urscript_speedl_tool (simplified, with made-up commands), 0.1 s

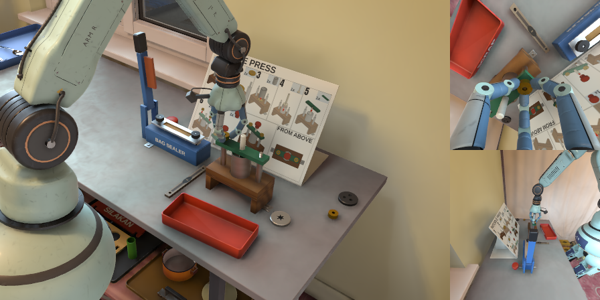R 30 673 1024, 0 100 0, 35 0 94, 20, tips 0 -18 146, 15 10 146, -16 7 145. Base. Camera 1586, 3 58 82, 100 -5 0

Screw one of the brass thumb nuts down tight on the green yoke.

speedl(in_tool([0.001, 0.002, -0.005, 0.00, 0.00, 2.11]), a=5)
rq_move(246)
set_thumb([0.000, 0.000, 0.000])
set_index([0.000, 0.000, 0.000])
set_middle([0.000, 0.000, 0.000])
set_base([0.000, 0.000, 0.00])
